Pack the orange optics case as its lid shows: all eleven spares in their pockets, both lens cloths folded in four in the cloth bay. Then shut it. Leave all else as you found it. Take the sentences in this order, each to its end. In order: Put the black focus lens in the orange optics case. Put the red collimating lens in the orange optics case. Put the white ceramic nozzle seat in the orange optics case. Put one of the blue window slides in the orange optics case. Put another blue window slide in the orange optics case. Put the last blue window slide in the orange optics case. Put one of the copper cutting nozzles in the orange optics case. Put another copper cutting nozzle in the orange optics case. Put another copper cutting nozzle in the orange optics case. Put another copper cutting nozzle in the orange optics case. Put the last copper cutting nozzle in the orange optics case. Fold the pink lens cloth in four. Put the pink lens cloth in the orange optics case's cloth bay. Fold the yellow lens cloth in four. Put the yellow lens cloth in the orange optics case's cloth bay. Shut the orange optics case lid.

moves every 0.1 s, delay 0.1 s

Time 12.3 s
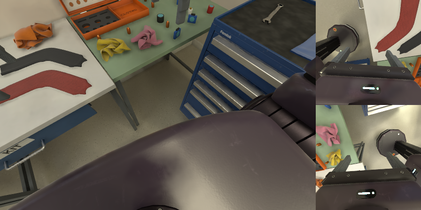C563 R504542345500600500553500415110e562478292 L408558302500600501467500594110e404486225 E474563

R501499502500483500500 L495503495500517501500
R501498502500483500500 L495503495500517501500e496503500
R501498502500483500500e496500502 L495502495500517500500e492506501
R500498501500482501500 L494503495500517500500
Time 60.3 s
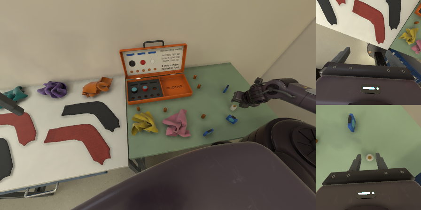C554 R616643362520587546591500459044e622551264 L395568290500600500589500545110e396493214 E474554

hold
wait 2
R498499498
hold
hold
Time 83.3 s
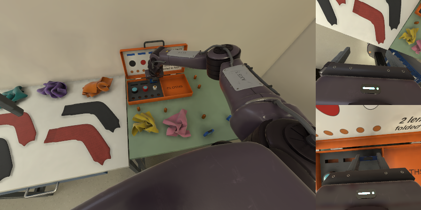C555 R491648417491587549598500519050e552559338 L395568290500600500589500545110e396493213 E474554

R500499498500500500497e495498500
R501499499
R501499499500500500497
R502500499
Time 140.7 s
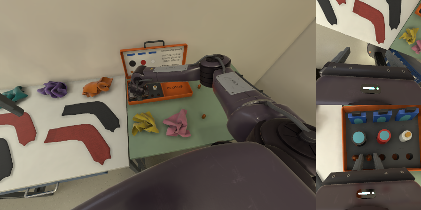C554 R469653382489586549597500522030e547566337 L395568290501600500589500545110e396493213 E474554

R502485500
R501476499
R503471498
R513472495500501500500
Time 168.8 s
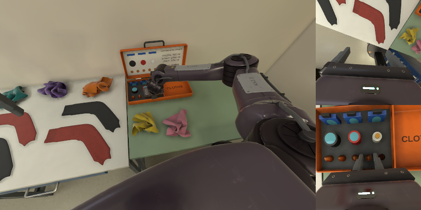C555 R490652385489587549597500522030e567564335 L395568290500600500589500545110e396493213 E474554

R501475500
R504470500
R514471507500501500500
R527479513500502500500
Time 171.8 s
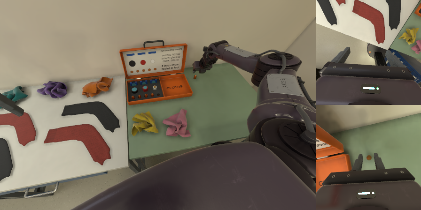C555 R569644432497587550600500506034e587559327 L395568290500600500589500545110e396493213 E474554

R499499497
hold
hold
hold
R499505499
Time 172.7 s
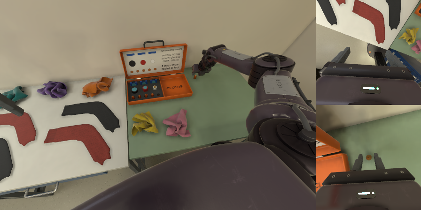C555 R569651432497587550600500506034e584562328 L395568290500600500589500545110e396493213 E474554

R501513498
R500507498
R499502498
hold
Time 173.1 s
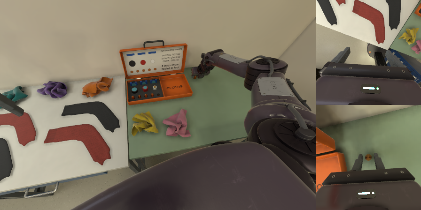C555 R569655432497587550600500506034e583564328 L395568290500600500589500545110e396493213 E474554

hold
R500498498500501500497
R500498498500501500497
hold
hold
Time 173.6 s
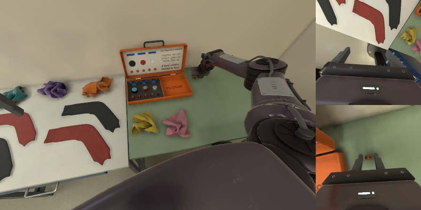C555 R569655432498587550600500505034e583564329 L395568290500600500589500545110e396493213 E474554

R499498499500500500497
R499498499500500500497
R500499498500500500497
R500499498500500500497
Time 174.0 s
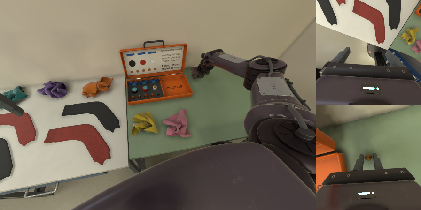C555 R569655432498587550600500505027e583564329 L395568290500600500589500545110e396493213 E474554

R500499498501500500497
R499498498501500500497
R500498498500500500497
R499498499500499500497
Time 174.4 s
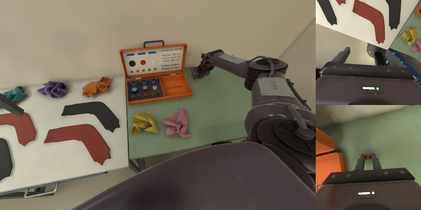C555 R569655432498586550600500505022e583564328 L395568290500600500589500545110e396493213 E474554

R499499499500499500497
R499499499500500500497
hold
R500499498500500500497
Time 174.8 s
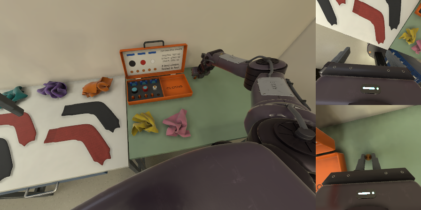C555 R569655432497587550600500505019e583564329 L395568290500600500589500545110e396493213 E474554

R500499498500500500497
R500499498500500500497
R500499498500500500497
R500499498500500500497
R500499498500500500497
R500498498500500500497
R500492499500500500497
R499483499500500500497
R498473498e505486500
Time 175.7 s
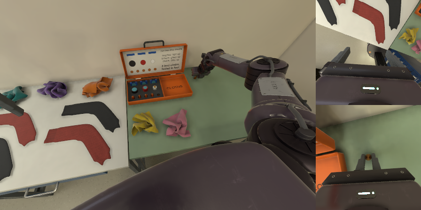C555 R570654432497587550600500505019e584563328 L395568290500600500589500545110e396493213 E474554

R498467497500500500497e507484498
R492468490e511487495
R484473482500499500500e515488491
R475482473500497500497
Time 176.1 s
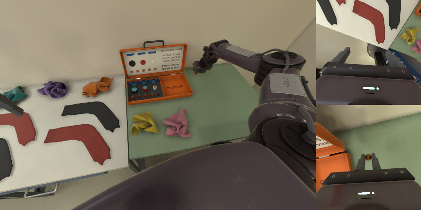C555 R568642430497587550600500505019e589557326 L395568290500600500589500545110e396493213 E474554

R469491467500496500500
R466496465500496500497
R466497465500496500500
R464498468500497500500
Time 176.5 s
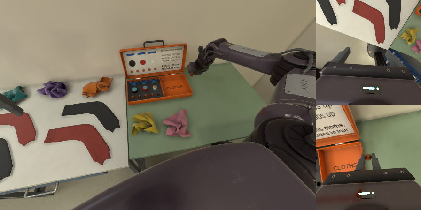C555 R555637417495587550599500510019e596554321 L395568290500600500589500545110e396493213 E474554

R463499471500497500500
R462500475500497500500
R462501478500498500500
R462501480500498500500e485500512
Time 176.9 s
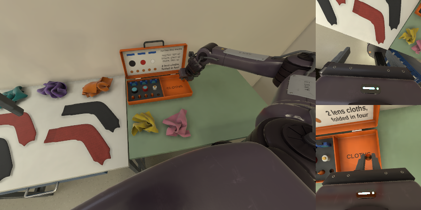C555 R539636405492586550599500515019e597554320 L395568290500600500589500545110e396493214 E474554

R461501481500498500500
R461501482500498500500
R461502481500498500497
R461501481500497500497
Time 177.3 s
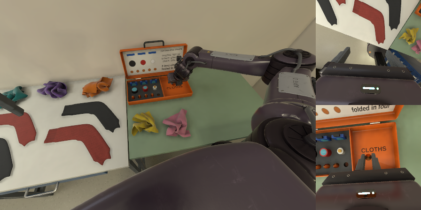C555 R522638397491586549598500518019e591555325 L395568290500600500589500545110e396493213 E474554

R462502482500497500497
R463504483
R467506484500498500500
R479511491e482504508
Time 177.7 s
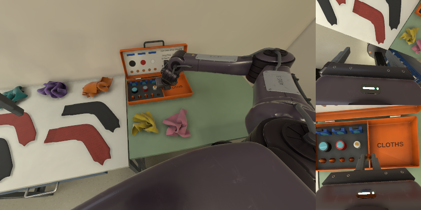C555 R505639389489586549598500521019e581558331 L395568290500600500589500545110e396493213 E474554

R492515497
R499514499
R501511499
R501509499
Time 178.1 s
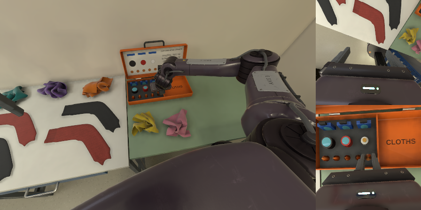C555 R500646387489587549597500522019e576560333 L395568290500600500589500545110e396493213 E474554

R501508499
R501506499
R500503499
hold
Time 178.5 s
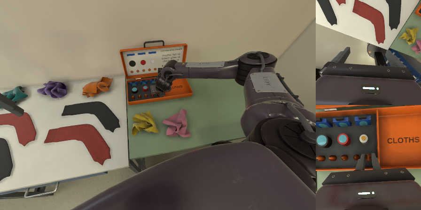C555 R500649387489587549597500523019e576562333 L395568290500600500589500545110e396493213 E474554

hold
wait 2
R501499500
hold
hold
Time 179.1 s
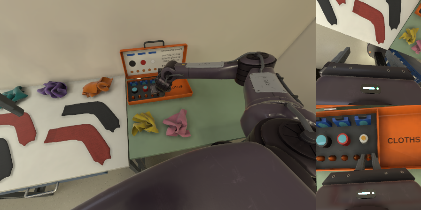C555 R500650387489587549597500523019e576562333 L395568290500600500589500545110e396493213 E474554

hold
R501502499
R501504499
R500505499
R500505499
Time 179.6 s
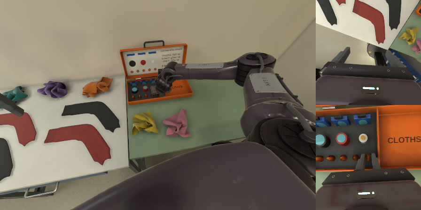C555 R500651387489587549597500523019e576562333 L395568290500600500589500545110e396493213 E474554

R500505499
R500504500
R501502499
hold
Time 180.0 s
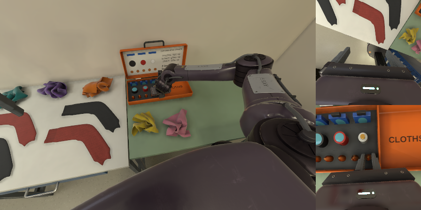C555 R500653387489586549597500522019e575563333 L395568290500600500589500545110e396493213 E474554

hold
hold
R500500499500500500511
hold
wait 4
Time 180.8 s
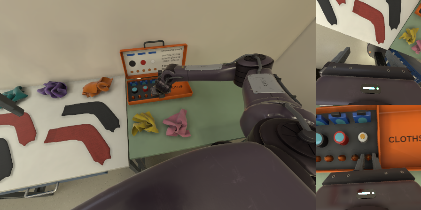C554 R500653387489586549597500522029e575563333 L395568290500600500589500545110e396493214 E474554

hold
hold
R500493499
R500485499
R500475500
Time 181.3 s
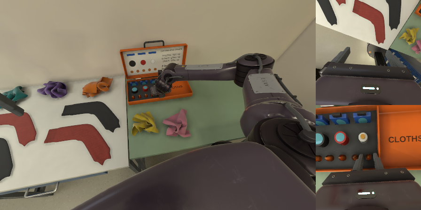C555 R500651387489586549597500523030e576563333 L395568290500600500589500545110e396493213 E474554

R501468498500501500503
R502461496
R501457493500501500508
R501454491500502500500e502481502
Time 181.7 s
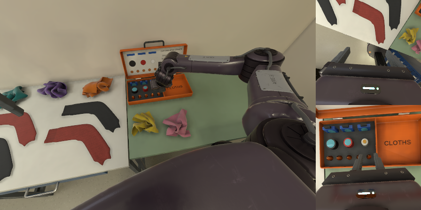C555 R500637386489586549598500522038e578558332 L395568290500600500589500545110e396493213 E474554

R502454490
R502461491499502500500
R501473493
R501486496
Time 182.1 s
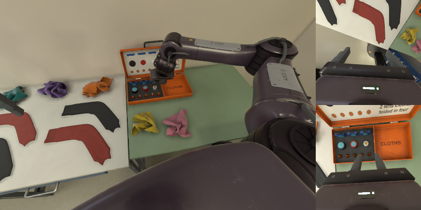C554 R501619383490587549598501519038e580551332 L395568290500600500589500545110e396493214 E474554

R501496499500500499503
hold
R500499499
hold
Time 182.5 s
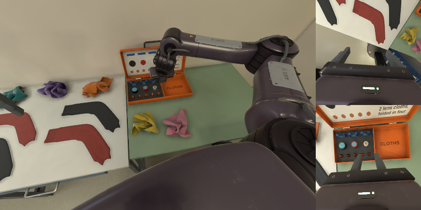C555 R501617382490587549598500519038e579550332 L395568290500600500589500545110e396493213 E474554

R500499499500500500503
hold
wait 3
B500500499
B500500492
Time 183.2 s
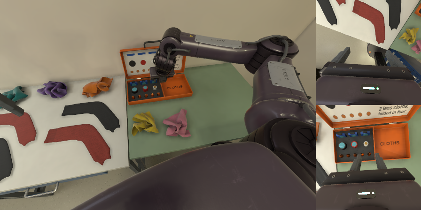C555 R501617382491587549598500519041e579550332 L395568290500600500589500545110e396493213 E474554

B500500478
B500500462
B500500448
B500500439
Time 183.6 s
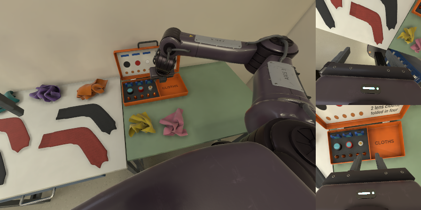C554 R501617382491587549598500519041e579550333 L395568290501600500589499545110e397494214 E474554

R502499499 B500500433
B500500432
B500500433
B500500440
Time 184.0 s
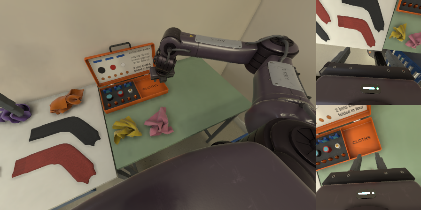C555 R501617382491587549598500519041e582550330 L395568290500600500589500545110e396493216 E474554

B500500449
B500500462
B500500477
hold
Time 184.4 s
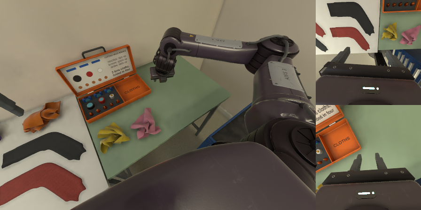C555 R501617382490587549598500519041e579550332 L395568290500600500589500545110e396493214 E474554

hold
B500500500
E509500
E527500
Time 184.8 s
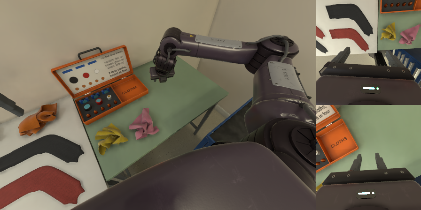C554 R501617382490587549598500519041e579550333 L395568290500600500589500545110e396493214 E474554

E541500
E538500
hold
hold
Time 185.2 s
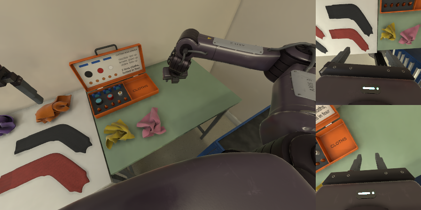C555 R520617381497587550600500506041e591550321 L403568303500600500594500533110e394493227 E482554

hold
hold
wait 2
R499500498
R495502492498497500500e498496503
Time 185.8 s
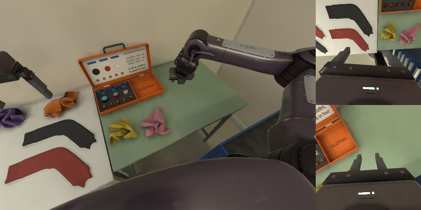C555 R526617380499587550600500502041e594550317 L406568307500600500596500529110e394493231 E484554

R489506485496493499503e495494504
R482510477493490498500e489493507
R477514471491487498505e487492508
R476514469490486498500e485495509
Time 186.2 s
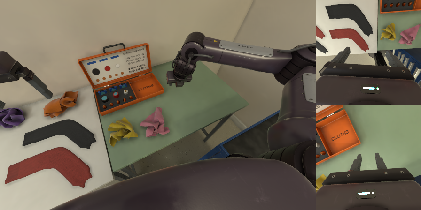C555 R521619374496590544599499511041e592547319 L406568307500600500596500529110e394493231 E484554

R476515468490486497508e482496510
R476515467490486497500e481499510
R477513469490486498500
R482512474492489499500
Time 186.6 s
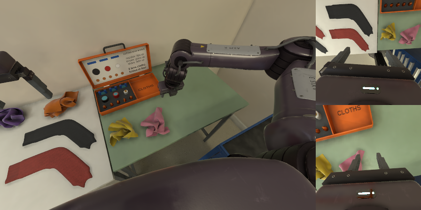C555 R509627358492596526594498535049e583546324 L406568307500600500596500529110e394493231 E484554

R487508481495492499500
R494504490497496499500
hold
R501499499
